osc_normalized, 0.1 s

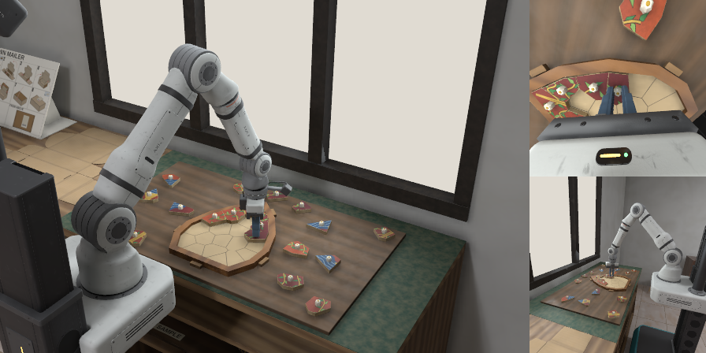R 526 -104 790, 0 0 -100, -87 -50 0, 13. Base. Camera -787 -958 1849, 74 46 -49, 53 -85 0

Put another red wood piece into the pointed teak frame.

[0.000, 0.000, 0.000, 0.000, 0.000, 0.000, 0.53, 0.000, 0.000, 0.000]
